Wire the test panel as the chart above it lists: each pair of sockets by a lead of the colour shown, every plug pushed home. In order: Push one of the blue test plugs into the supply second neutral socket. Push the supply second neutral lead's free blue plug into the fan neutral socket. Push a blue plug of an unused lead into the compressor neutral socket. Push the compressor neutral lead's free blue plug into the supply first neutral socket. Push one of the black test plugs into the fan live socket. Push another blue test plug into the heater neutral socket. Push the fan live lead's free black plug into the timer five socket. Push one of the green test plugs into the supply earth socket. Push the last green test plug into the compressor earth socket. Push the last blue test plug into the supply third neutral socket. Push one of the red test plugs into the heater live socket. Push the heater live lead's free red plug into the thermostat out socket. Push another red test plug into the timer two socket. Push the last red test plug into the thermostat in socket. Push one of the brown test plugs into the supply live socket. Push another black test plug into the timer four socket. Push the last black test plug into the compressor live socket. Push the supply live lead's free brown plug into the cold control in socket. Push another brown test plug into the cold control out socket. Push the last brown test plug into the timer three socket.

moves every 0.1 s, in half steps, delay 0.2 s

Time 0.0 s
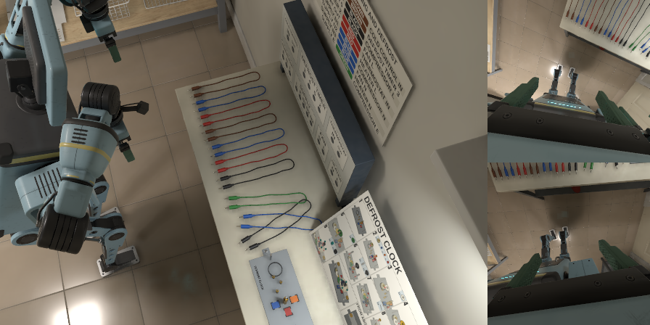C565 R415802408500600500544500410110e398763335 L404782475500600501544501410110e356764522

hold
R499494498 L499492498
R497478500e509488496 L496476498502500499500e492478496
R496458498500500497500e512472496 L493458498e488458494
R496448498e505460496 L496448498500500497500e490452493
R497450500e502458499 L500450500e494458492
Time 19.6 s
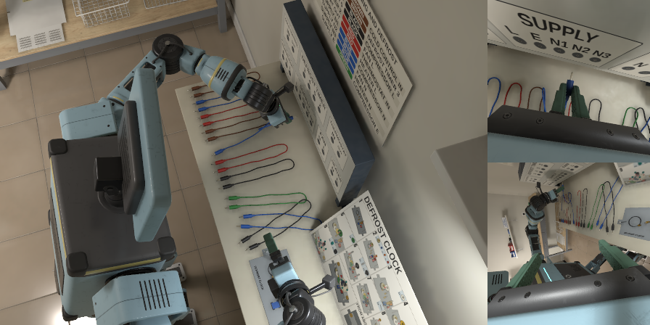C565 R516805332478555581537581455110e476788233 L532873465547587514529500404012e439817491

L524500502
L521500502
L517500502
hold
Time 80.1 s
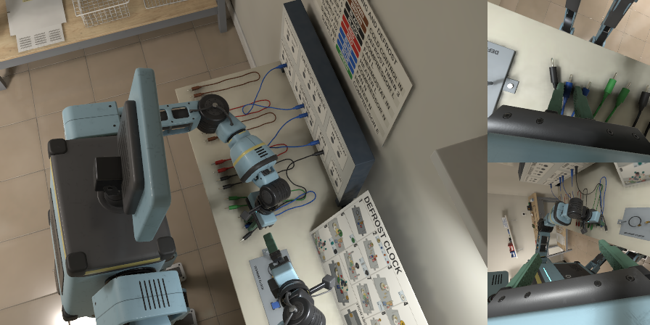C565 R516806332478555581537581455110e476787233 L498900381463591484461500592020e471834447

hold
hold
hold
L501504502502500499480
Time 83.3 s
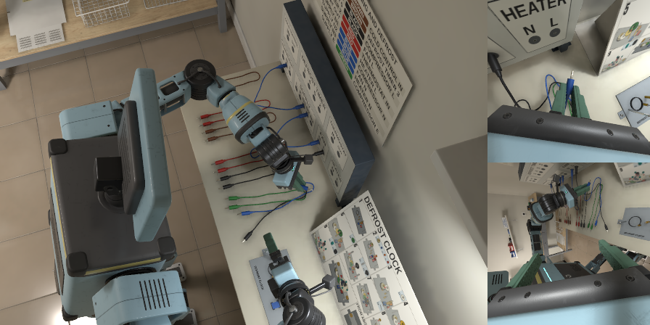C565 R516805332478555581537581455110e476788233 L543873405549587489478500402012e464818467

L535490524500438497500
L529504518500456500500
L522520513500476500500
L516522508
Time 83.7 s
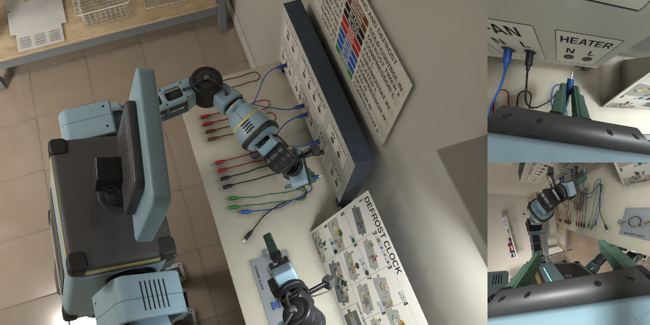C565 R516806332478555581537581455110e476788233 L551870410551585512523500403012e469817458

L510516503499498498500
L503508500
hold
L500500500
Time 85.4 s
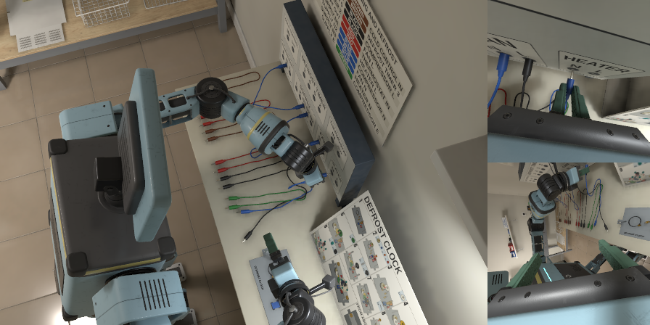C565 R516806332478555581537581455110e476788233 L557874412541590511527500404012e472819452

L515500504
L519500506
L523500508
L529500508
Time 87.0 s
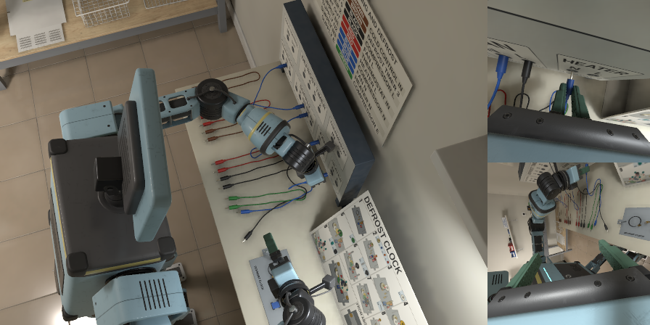C565 R516806332478555581537581455110e476788233 L557874412541590511527500404012e472819451

hold
hold
hold
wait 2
L497500500
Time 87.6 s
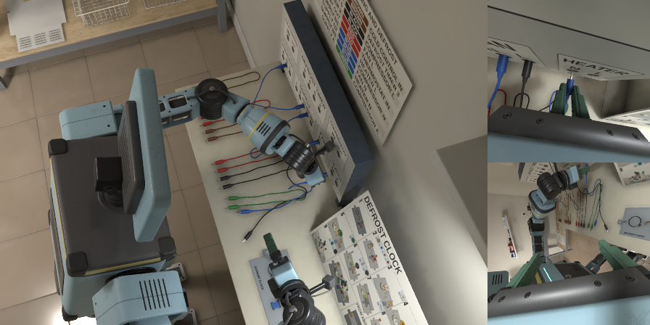C565 R516805332478555581537581455110e476788233 L557874412541590511527500404012e472819451

L494500499
L494498499500500503500
L497498500498500507500
L503498500498500507500
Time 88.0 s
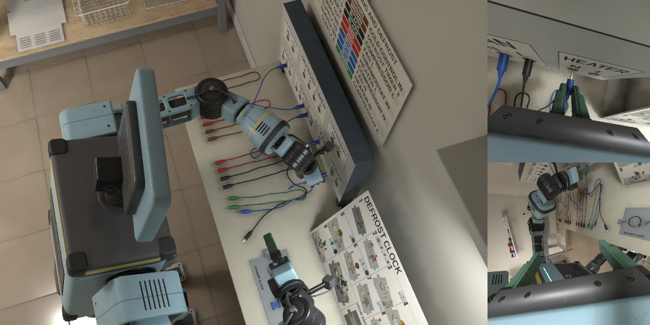C565 R516806332478555581537581455110e476788233 L556874412541591511527500404012e472819452

L507500502499500506500
L511500504
L511500504
L514500505
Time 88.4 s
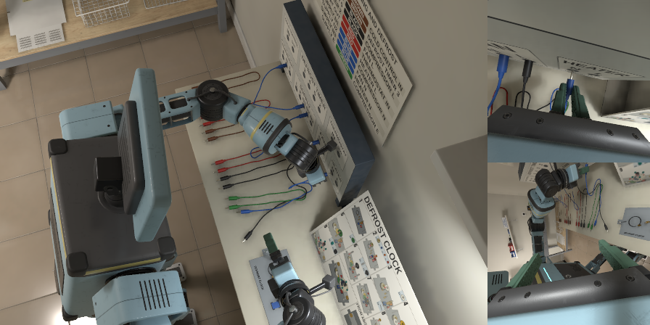C565 R516805332478555581537581455110e476788233 L557873413537592510527500404012e473819450

L514502505
L514502505
L512502503
L514502505
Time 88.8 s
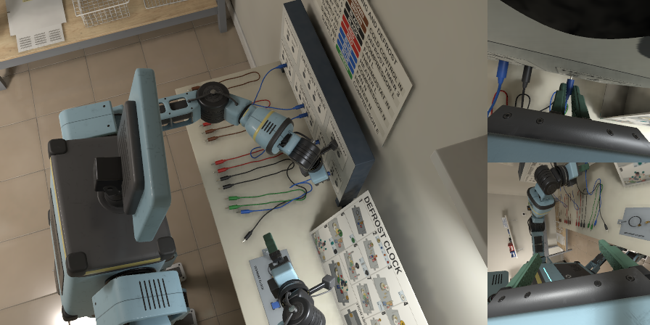C565 R516805332478555581537581455110e476788233 L559873413537592510527500404012e474819448

L518502504
L520504507
L519504506
L522504506
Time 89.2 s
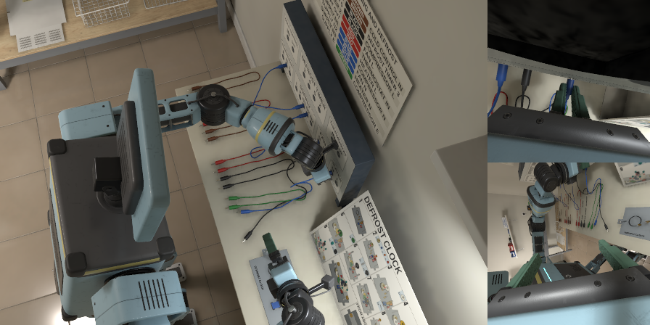C565 R516805332478555581537581455110e476788233 L561873414536593510528500404012e474819446

L526504508
L506504501500500500500
L506504501499500496500
hold
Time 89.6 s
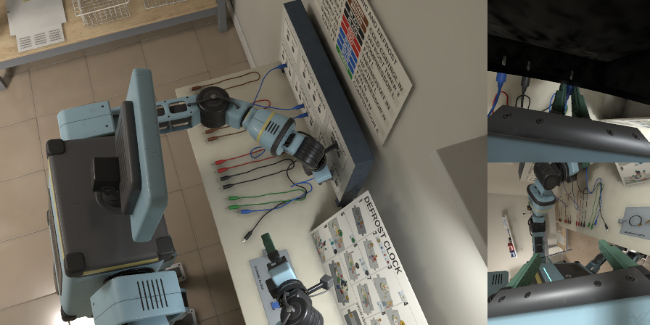C565 R516805332478555581537581455110e476788233 L561873414535593510528500404012e475819445

hold
hold
hold
L503502500500500500500
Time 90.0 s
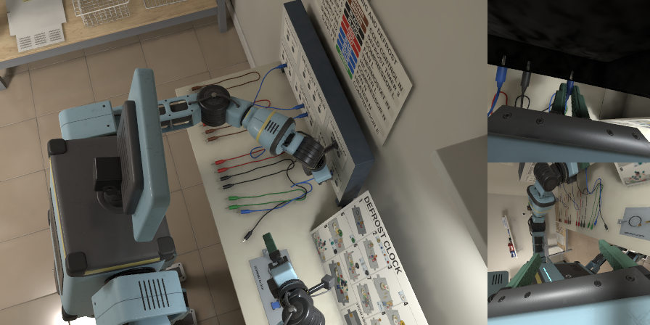C565 R516805332478555581537581455110e476788233 L561873414535593510528500404012e475819446

hold
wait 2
L500500500500500500500
hold
hold
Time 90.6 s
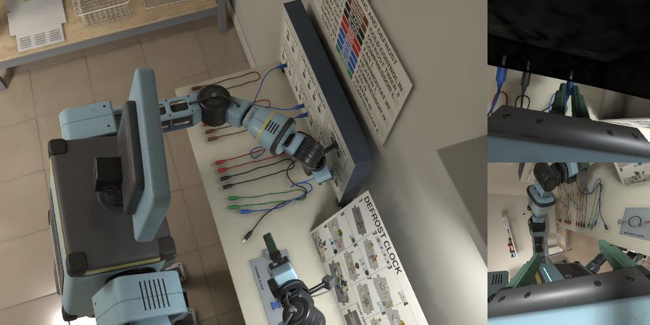C565 R516805332478555581537581455110e476788233 L561873414535593510528500404012e475819446

hold
L500500500500500500511
hold
hold
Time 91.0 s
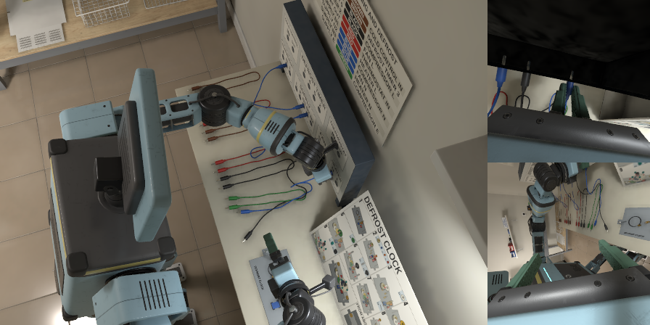C565 R516805332478555581537581455110e476788233 L561873414535593510528500404019e475819446

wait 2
L497498500
L490492497502502496500
L476484495501506494500
L459478488500510497500
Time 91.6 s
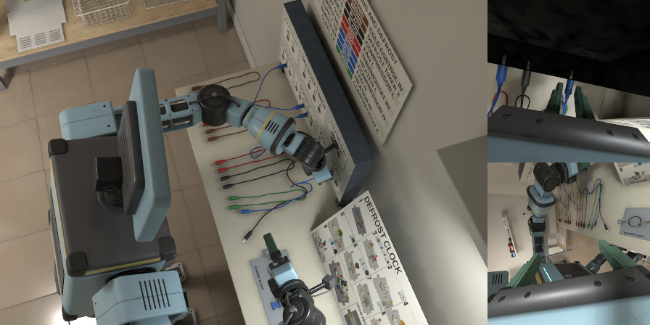C565 R516806332478555581537581455110e476788233 L560873413535593510528500404023e474819447

L450482487499526498500
L449494486500546497500
L449506486500560497500e469506558
L451514484500570497500e468508554
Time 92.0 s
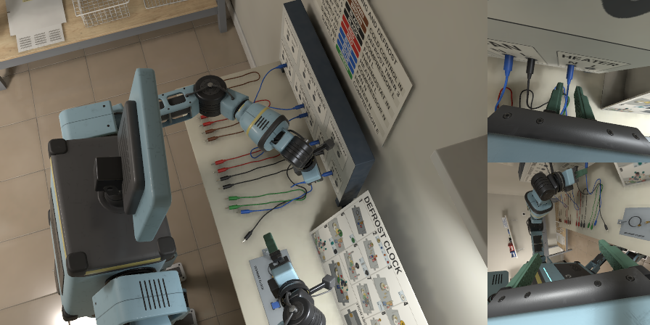C565 R516805332478555581537581455110e476788233 L551869411539592505513499401023e469818459

L451518484499576498500e469514548
L448522484499578498500e470518543
L449518486499576498500
L446518485499576498500
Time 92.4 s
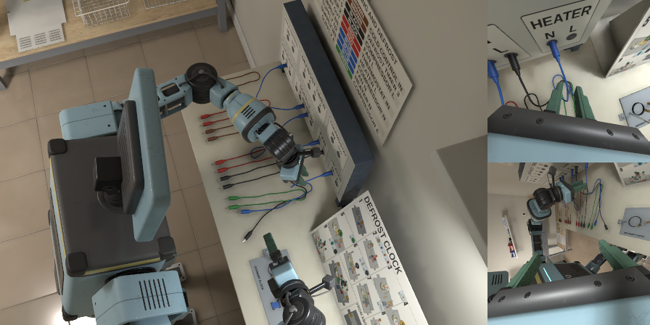C565 R516806332478555581537581455110e476788233 L540872407538591483460500408023e462821469

L448518487498576497500
L448520487498578497500
L446520488499578498500
L446518488497576500500e497512502
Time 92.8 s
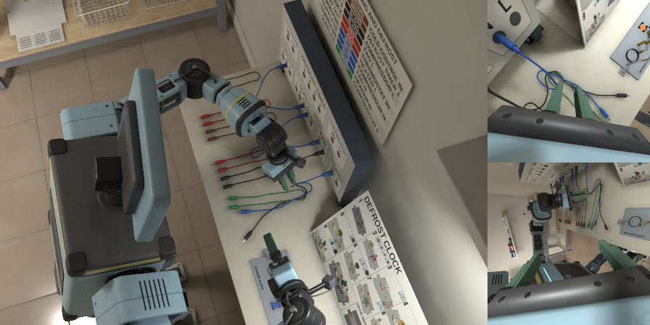C565 R516805332478555581537581455110e476788233 L528876404523590463416500446023e457826474

L446518488497576500500
L446518491497578500500
L446518491497578500500
L446520491497576500500
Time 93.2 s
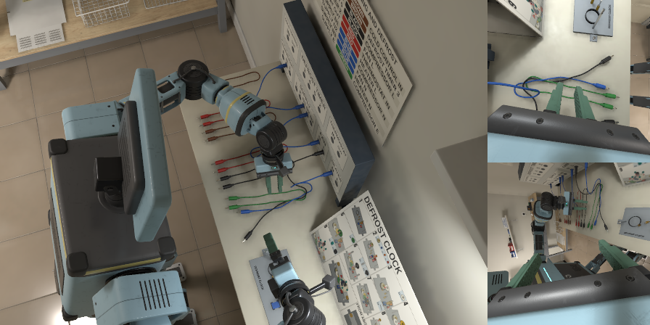C565 R516806332478555581537581455110e476788233 L516880401499589455400500502023e457829474

L444520492497576500500e515506476
L445518494498578501500e520502473
L448518494498576501500e522504469
L448520494498576501500e520508467
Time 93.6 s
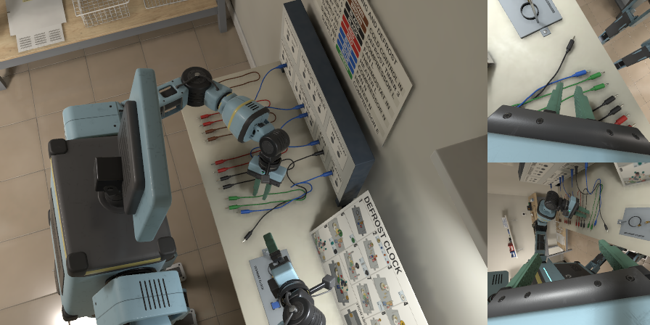C565 R516805332478555581537581455110e476788233 L504884399473588461418500557023e460831469

L451516494498576501500e520504467
L451518494500572503500e519504466
L460514497500558503500e514504472
L476510498501538502500e510502483
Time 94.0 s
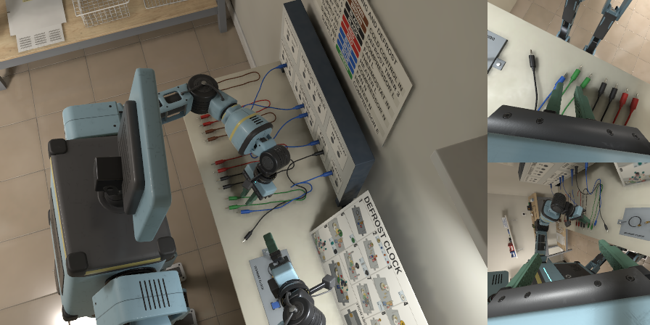C565 R516806332478555581537581455110e476788233 L492889398454587481463500593023e465833462

L486508498500522500500e507502490
hold
hold
hold
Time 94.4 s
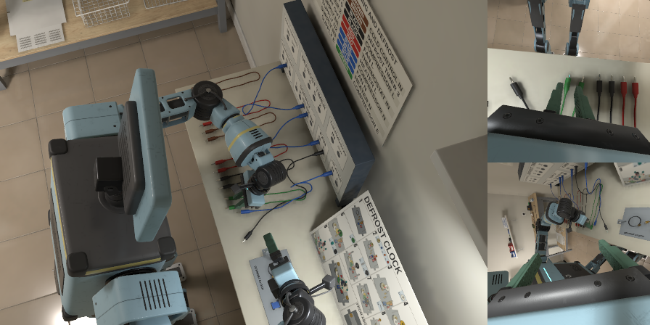C565 R516806332478555581537581455110e476788233 L487890397450587494488500599023e466833459

hold
L498502501
L496512501
L492526499502498499500
L492536499
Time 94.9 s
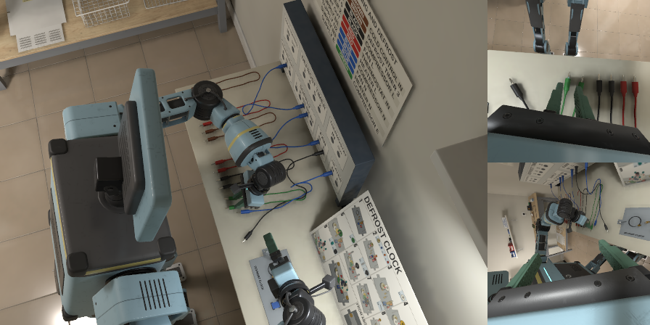C565 R516806332478555581537581455110e476788233 L487891397450587494488500599023e466833459

L492538499500498497500
L496530501
L498522501500498500500
L500512500
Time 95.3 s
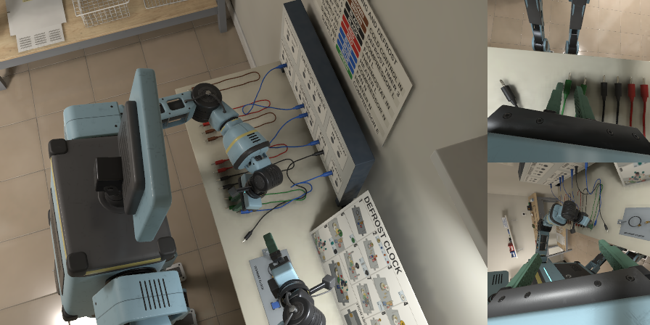C565 R516806332478555581537581455110e476788233 L485898397452587494487500599023e465837459

hold
hold
hold
hold
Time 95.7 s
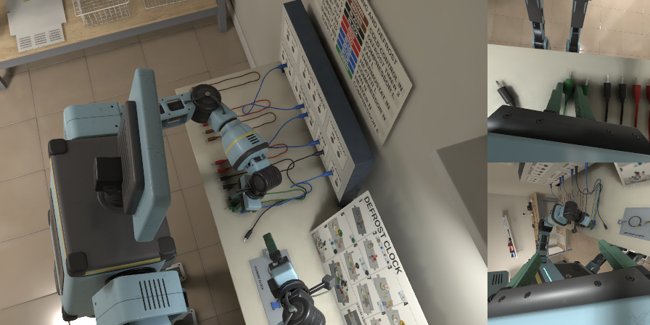C565 R516806332478555581537581455110e476788233 L485899397451587493486500599023e464838459

L500506500502500499477
L500504500
hold
hold
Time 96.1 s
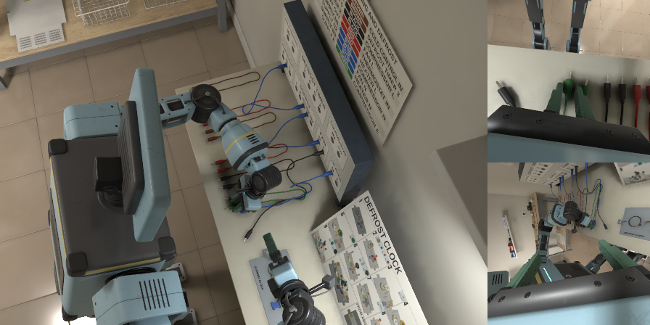C565 R516806332478555581537581455110e476788233 L485899397452587493486500599014e464838459

hold
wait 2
L501492502
L503480500
L511458494500496500500
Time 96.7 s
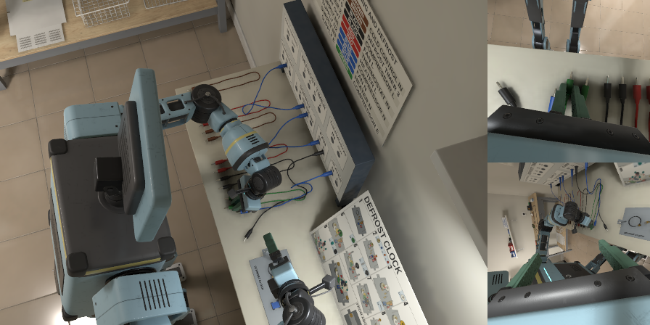C565 R516806332478555581537581455110e476788233 L485899397452587493486500599012e464838459

L519442486500492500500
L533434470500482500500e520464483
L544436455498472501500
L548454434498462501500
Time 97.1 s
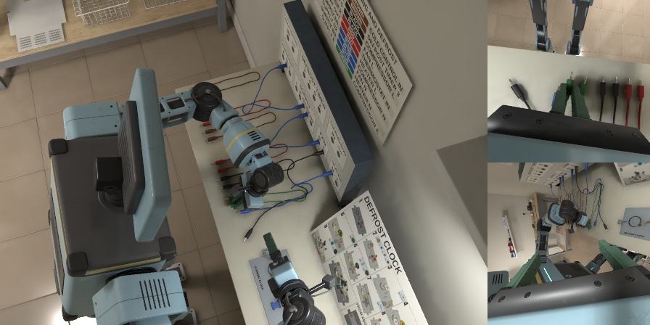C565 R516805332478555581537581455110e476788233 L489889395452588491481500598012e467832458

L546478418501456502500
L537506410500454500500
L525530414499456498500e510518457
L510550430500464500500e503526468
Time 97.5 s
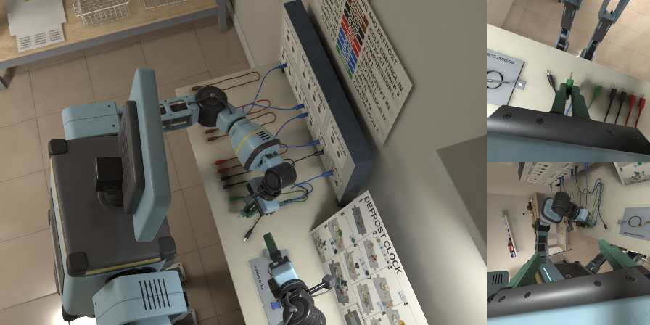C565 R516806332478555581537581455110e476788233 L499881379456587478453499588012e472831447

L499562446500472500500e496534475
L495560466499484498500e494532485
L498546484499492498500
L498532494
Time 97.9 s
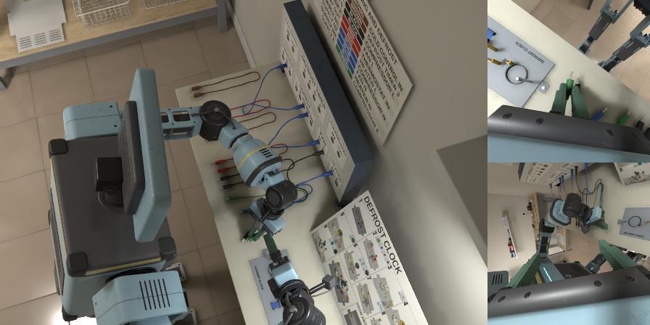C565 R516805332478555581537581455110e476788233 L501893365463587468433499574012e472837441

L499518498
L500508500
hold
hold
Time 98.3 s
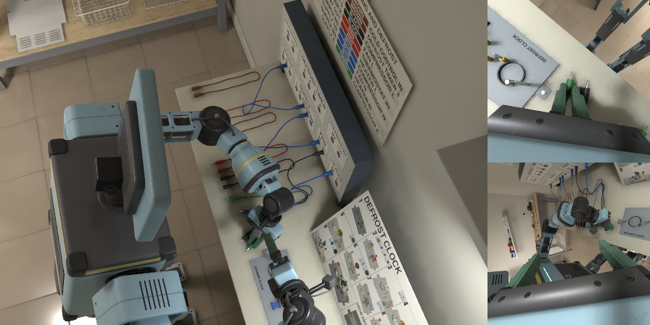C565 R516805332478555581537581455110e476788233 L501899364464587467431500573012e471840440

hold
hold
L500500500500500500511
hold
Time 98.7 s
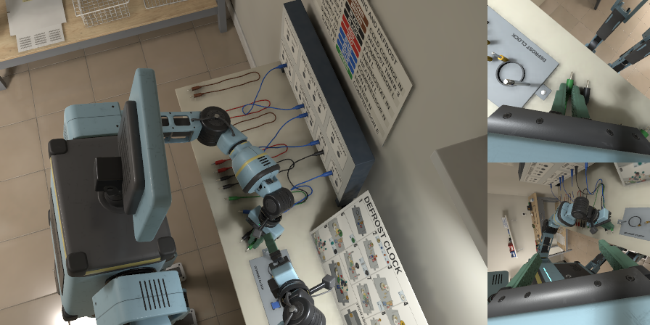C565 R516806332478555581537581455110e476788233 L501899364464587467431500573012e471840440

hold
hold
hold
L500494500
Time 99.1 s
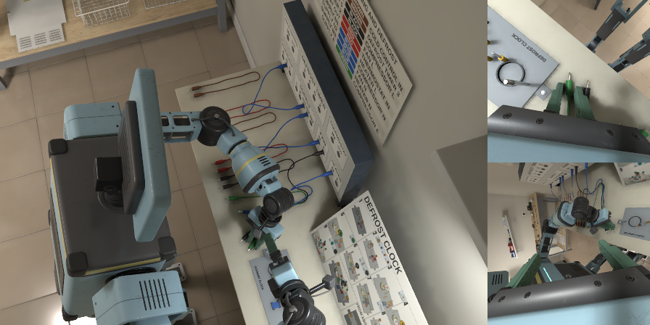C565 R516806332478555581537581455110e476788233 L501899364464587467431500573023e471840440

L498486501
L498474504
L497466510
L492466526
